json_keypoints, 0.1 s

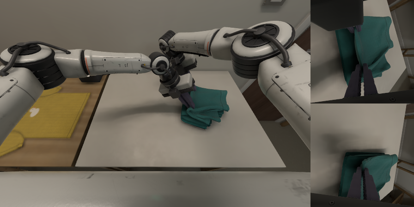R 536 -196 874, -24 -56 -79, -19 -78 60, 6. L 428 -164 875, -9 -60 -80, -24 -76 60, 7. Base. Head 0 54. Camera 143 0 1289, 58 0 -81, 0 -100 0
{"right": {"points": [564.9, -128.7, 969.5, 538.4, -185.4, 866.2, 533.4, -205.8, 882.1]}, "left": {"points": [438.6, -92.1, 970.6, 425.0, -174.2, 883.2, 431.6, -153.6, 867.0]}, "base": [0.0, 0.0, 0.000], "head": [0.001, 0.950]}

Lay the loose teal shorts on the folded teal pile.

{"right": {"points": [567.5, -125.0, 968.5, 540.4, -182.2, 865.8, 535.6, -201.1, 880.5]}, "left": {"points": [438.8, -88.3, 969.8, 425.2, -169.8, 881.8, 431.5, -150.1, 866.4]}, "head": [0.002, 0.949]}
